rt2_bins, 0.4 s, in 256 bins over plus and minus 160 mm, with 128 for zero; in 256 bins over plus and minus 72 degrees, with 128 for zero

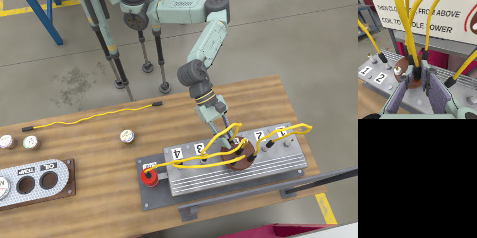R 922 -68 252, 86 0 -52, 0 -100 0, 17. Base. Camera 1036 -333 1022, -32 21 -92, 57 82 -1

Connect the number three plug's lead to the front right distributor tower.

0 128 128 115 128 128 128 255 128 128 128
